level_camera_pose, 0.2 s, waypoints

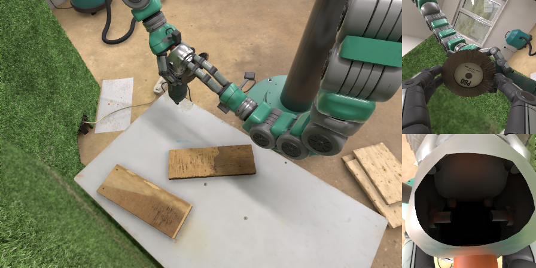R -78 508 499, 39 85 -36, -67 0 -74, 46, tips 0 -35 144, 12 26 145, -12 30 147. L -34 447 456, -74 -27 61, 7 88 47, 94, tips 0 56 146, 12 -55 147, -12 -55 147. Camera 856, -5 86 50, 100 6 0
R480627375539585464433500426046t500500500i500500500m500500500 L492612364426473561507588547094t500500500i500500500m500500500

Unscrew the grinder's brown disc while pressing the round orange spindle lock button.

R481626375533590470433500426031t500531490i500478493m500472490 L491612365426473561507588547079t500463496i500531498m500532498
